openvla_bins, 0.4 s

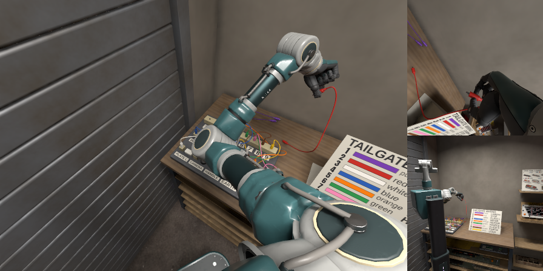R 387 -136 567, 56 74 37, 55 -66 51, 2, tips 20 34 107, 20 56 107, 6 45 63, -10 43 55, -22 42 51. Base. Head -25 52. Camera 1593, 0 -61 -79

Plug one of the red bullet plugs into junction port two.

128 141 139 126 129 126 0 128 128 128 128 128 128 128 128 128 128 128 128 128 128 128 128 128 128 128 128
